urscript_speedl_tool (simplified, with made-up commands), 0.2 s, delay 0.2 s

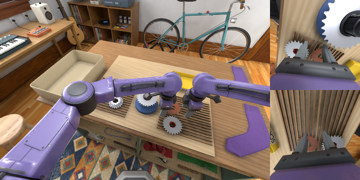R 273 547 318, 0 100 1, -6 1 -100, 50. L 145 548 326, 0 100 1, 7 -1 100, 50. Base. Head 0 50. Camera 1432, 0 77 64, 100 0 0

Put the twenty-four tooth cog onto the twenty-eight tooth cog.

right: speedl(in_tool([-0.010, 0.058, 0.010, 0.00, 0.00, 0.00]), a=5)
right: rq_move(119)
left: speedl(in_tool([0.010, -0.060, 0.011, 0.00, 0.00, 0.00]), a=5)
left: rq_move(120)
set_base([0.000, 0.000, 0.00])
set_head([0.00, 0.00])
